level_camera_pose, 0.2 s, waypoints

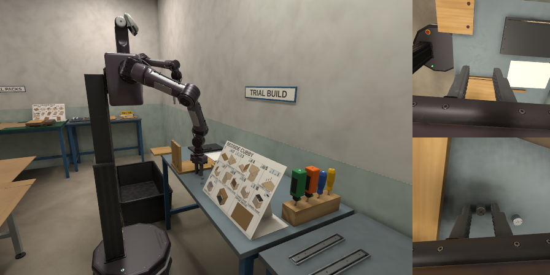R -47 540 1232, 0 100 0, 70 0 -71, 30. L -230 137 1691, 0 100 0, 91 0 41, 36. Base. Camera 556, 0 24 97, 100 0 0
R488635558500600500570500429030 L443534673500600500591500541036 B500500500

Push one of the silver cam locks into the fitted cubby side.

R488635558500600500570500429000
